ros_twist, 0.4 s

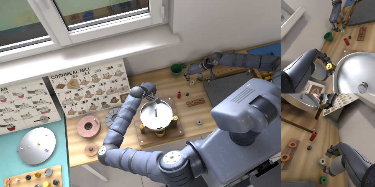R 531 -199 59, 0 0 -100, 58 82 0, 35, tips 15 22 124, 24 72 125, 6 72 125, -10 40 66, -21 39 60. L 528 93 121, 0 1 -100, -59 81 0, 15, tips 17 -32 123, 24 -62 125, 6 -62 125, -10 -40 58, -21 -40 53. Base. Camera -47 341 1307, 46 -15 -88, -46 -88 -9

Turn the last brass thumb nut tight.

right_twist: {linear: {x: 0.000, y: 0.000, z: 0.000}, angular: {x: 0.00, y: 0.00, z: 0.00}}
right_gripper: {position: 0.035}
right_thumb: {thumb_x: 0.000, thumb_y: 0.000, thumb_z: 0.000}
right_index: {index_x: 0.000, index_y: 0.000, index_z: 0.000}
right_middle: {middle_x: 0.000, middle_y: 0.000, middle_z: 0.000}
right_ring: {ring_x: 0.000, ring_y: 0.000, ring_z: 0.000}
right_little: {little_x: 0.000, little_y: 0.000, little_z: 0.000}
left_twist: {linear: {x: 0.003, y: 0.001, z: 0.000}, angular: {x: 0.00, y: -0.01, z: -1.71}}
left_gripper: {position: 0.000}
left_thumb: {thumb_x: -0.003, thumb_y: 0.010, thumb_z: 0.007}
left_index: {index_x: 0.001, index_y: -0.007, index_z: 0.003}
left_middle: {middle_x: 0.000, middle_y: -0.006, middle_z: 0.003}
left_ring: {ring_x: -0.002, ring_y: -0.002, ring_z: -0.001}
left_little: {little_x: -0.001, little_y: -0.002, little_z: -0.002}
cmd_vel: {linear: {x: 0.000, y: 0.000}, angular: {z: 0.000}}
